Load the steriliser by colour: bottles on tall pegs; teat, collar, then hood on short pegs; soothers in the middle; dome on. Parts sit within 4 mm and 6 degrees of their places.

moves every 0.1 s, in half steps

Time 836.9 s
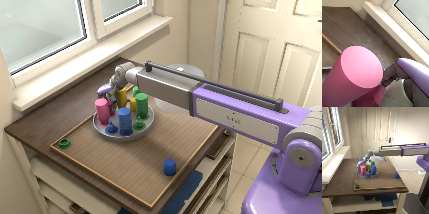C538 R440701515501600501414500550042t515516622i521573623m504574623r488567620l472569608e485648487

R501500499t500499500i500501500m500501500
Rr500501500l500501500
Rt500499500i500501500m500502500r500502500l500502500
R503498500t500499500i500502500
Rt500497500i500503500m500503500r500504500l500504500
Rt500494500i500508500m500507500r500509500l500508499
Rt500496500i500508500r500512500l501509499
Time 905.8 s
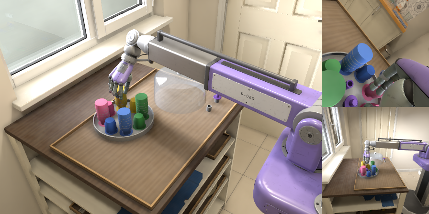C538 R460679510487599509450501414025t515527622i521568623m504568623r487568620l472572608e494631514

R574442518496532496500m500501500r500501500
R591464523494540494500
R594470523494540494500
R594476523496540493500
R594478523494540494500
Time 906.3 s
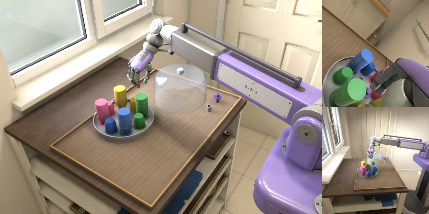C538 R481670515494600507425501434027t515526622i521569623m504569623r487569620l472572608e516622514

R591480523496542496500
R590484522496540499500
R588486521496540499500
R590488522496540499500
R590488522494540497500
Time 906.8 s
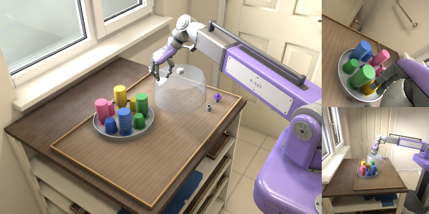C538 R503667521497600504407499464027t515526622i521569623m504569623r487569620l472572608e540620511

R591490523494540497500
R595492525490540496500
R597494526487538496500
R597498526487538496500
R595500525490538499500
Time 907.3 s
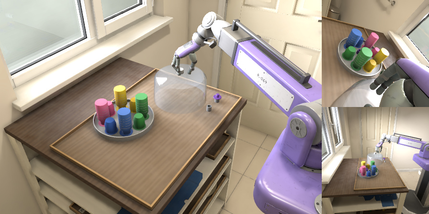C538 R526666527500600495400500497027t515526622i521569623m504569623r487569620l472572608e562619511

R594504523493540499500
R593508525493540499500
R593514525493540499500
R594518523492540500500
R594528523493540502500
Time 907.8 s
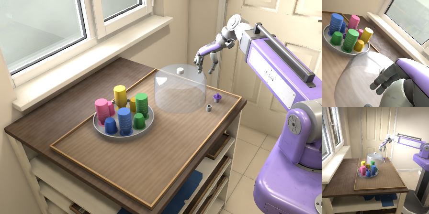C538 R549669532496599489405500531027t515526622i521569623m504569623r487569620l472572608e582621509

R591542523493540502500
R578566519494534503500
R563586516496526502500
R537592508499516499500
R516588504
